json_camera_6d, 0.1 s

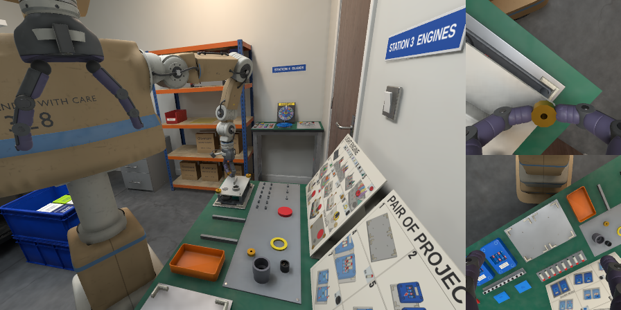R -223 -40 325, 6 94 34, 75 -27 60, 126, tips 0 -74 146, 0 74 147. L -15 102 1038, 7 94 34, -40 -29 87, 18, tips 0 18 129, 0 -16 130. Base. Camera 1287, -7 -94 -34
{"right": {"position": [-0.223, -0.040, 0.325], "rotation": [-0.656, -0.219, 0.722, 0.752, -0.270, 0.601], "gripper": 0.126, "thumb": [0.000, -0.074, 0.146], "index": [0.000, 0.074, 0.147]}, "left": {"position": [-0.015, 0.102, 1.038], "rotation": [-0.915, 0.195, -0.353, -0.398, -0.290, 0.870], "gripper": 0.018, "thumb": [0.000, 0.018, 0.129], "index": [0.000, -0.016, 0.130]}, "base": [0.000, 0.000, 0.000]}

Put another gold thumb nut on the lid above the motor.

{"right": {"position": [-0.223, -0.040, 0.325], "rotation": [-0.656, -0.218, 0.723, 0.752, -0.270, 0.601], "gripper": 0.126, "thumb": [0.000, -0.074, 0.146], "index": [0.000, 0.074, 0.147]}, "left": {"position": [-0.015, 0.102, 1.038], "rotation": [-0.996, 0.043, 0.072, 0.053, -0.346, 0.937], "gripper": 0.003, "thumb": [0.000, 0.013, 0.127], "index": [0.000, -0.007, 0.126]}, "base": [0.000, 0.000, 0.000]}
